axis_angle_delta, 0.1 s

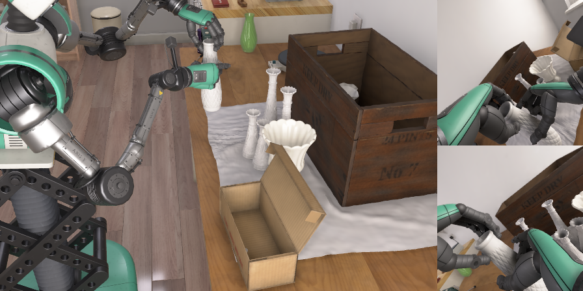R 542 125 260, 33 91 -25, 94 -34 0, 48, tips 15 9 125, 15 101 125, 6 44 74, -10 40 66, -21 39 60. L 538 127 316, 27 -8 -96, -78 56 -27, 32, tips 15 -23 124, 20 -69 125, 4 -70 126, -12 -63 122, -28 -65 109. Camera 274 -1199 858, 18 81 -55, 98 -22 0

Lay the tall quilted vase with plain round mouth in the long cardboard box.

right position: 0.0 0.0 0.0; gripper: 4.6; thumb: 0.0 0.3 0.0; index: 0.0 0.0 0.0; middle: 0.0 0.0 0.0; ring: 0.0 0.0 0.0; little: 0.0 0.0 0.0
left position: 0.0 0.0 0.1; rotation: 0.16 -0.99 0.05 0.1; gripper: 1.7; thumb: 0.3 -4.4 -2.0; index: 0.0 2.7 -1.0; middle: 0.1 1.7 -0.7; ring: 0.0 0.0 0.0; little: 0.0 0.0 0.0
